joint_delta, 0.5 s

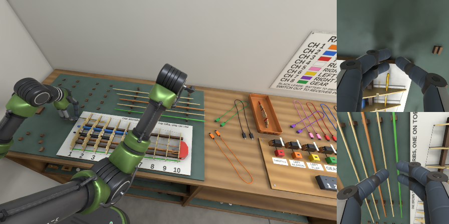R joints 16 27 99 20 -82 158, 663 -343 144, 13 3 -99, -97 -19 -13, 11, tips 0 -15 145, 12 13 146, -12 14 147. L joints -22 4 117 -21 -86 -152, 500 93 49, 1 0 -100, 98 19 1, 7, tips 0 13 146, 12 -12 147, -12 -12 146. Torso joints 619. Base. Camera 224 -458 650, 59 17 -79, 33 -94 4

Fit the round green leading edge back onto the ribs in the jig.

R500500500500500500501t500500500i500500500m500500500 L483520477488496518501t500499500i500500500m500500500 B500500500
